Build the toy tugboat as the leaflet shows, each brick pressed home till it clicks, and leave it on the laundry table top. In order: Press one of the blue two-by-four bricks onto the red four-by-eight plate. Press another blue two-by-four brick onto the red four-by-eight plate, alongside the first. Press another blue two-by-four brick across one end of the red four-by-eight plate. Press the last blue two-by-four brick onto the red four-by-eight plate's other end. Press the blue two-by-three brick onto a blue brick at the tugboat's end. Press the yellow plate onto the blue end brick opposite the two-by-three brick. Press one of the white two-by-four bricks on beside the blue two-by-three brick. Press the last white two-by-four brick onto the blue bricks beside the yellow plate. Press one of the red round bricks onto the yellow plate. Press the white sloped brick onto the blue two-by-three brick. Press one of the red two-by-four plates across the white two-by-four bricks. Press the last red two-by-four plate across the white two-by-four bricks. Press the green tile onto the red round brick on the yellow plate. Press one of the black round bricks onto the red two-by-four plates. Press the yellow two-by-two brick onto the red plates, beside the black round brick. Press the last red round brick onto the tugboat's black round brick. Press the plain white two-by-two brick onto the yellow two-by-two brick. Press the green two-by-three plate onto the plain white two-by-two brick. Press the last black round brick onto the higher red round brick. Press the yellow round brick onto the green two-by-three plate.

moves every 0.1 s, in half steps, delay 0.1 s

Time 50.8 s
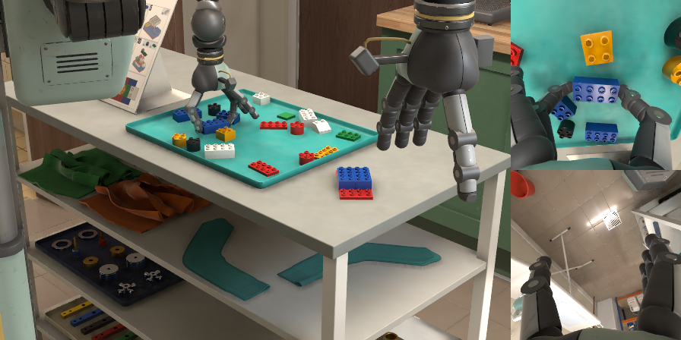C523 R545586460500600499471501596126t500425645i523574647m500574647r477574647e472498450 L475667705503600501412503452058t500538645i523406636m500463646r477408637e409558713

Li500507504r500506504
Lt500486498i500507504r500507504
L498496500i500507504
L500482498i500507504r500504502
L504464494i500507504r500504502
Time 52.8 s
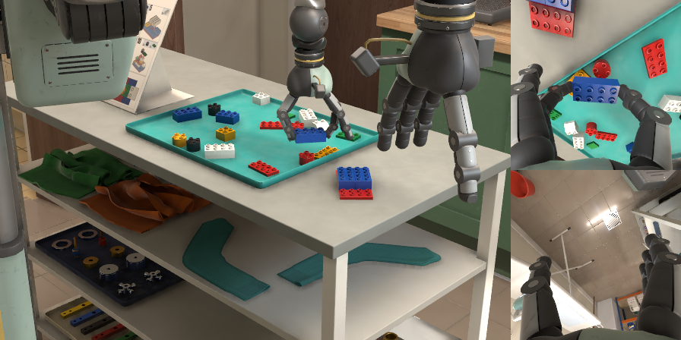C523 R545587460500600499471501596126t500425645i523574647m500574647r477574647e471498450 L531655655503600500400503493058t500538645i523422645m500463646r477422645e471558692

L571500433500518498500
L563502441500514498500
L552508452500508498500e551504438
L531514471
L513516487
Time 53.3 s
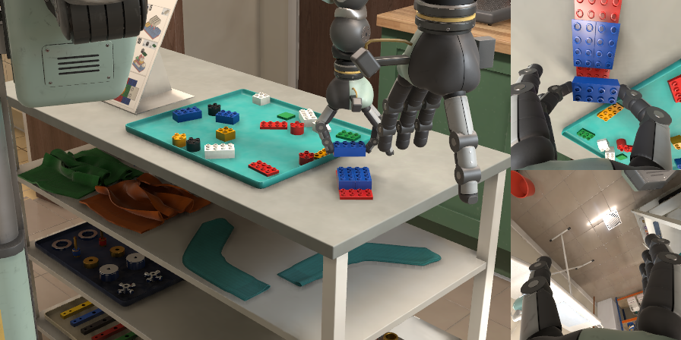C523 R545587459500600500471501596126t500425645i523574647m500574647r477574647e471498449 L547657640504600500400504503058t500538645i523422645m500463646r477422645e485559676

L502512498
hold
hold
hold
hold
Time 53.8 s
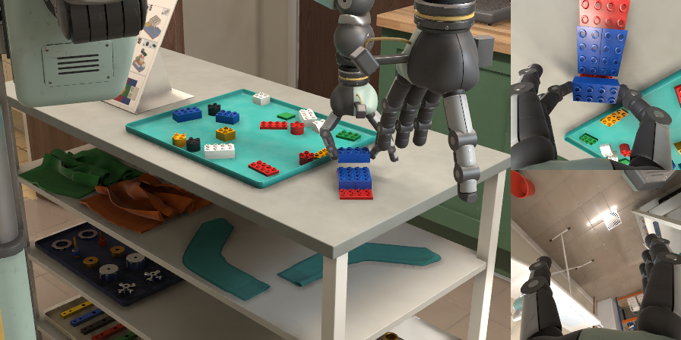C523 R545587460500600499471501596126t500425645i523574647m500574647r477574647e471498450 L547659640504600500400504503058t500538645i523422645m500463646r477422645e486560675

hold
hold
L496498504
hold
hold
hold
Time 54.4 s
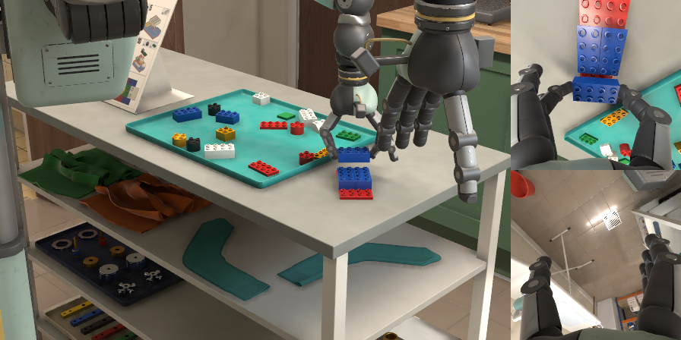C523 R545587459500600500471501596126t500425645i523574647m500574647r477574647e471498450 L547659640504600500400504503058t500538645i523422645m500463646r477422645e486560675

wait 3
L496500502500502502500
L496502502500502504500
L496506502
L496510500
L496510500
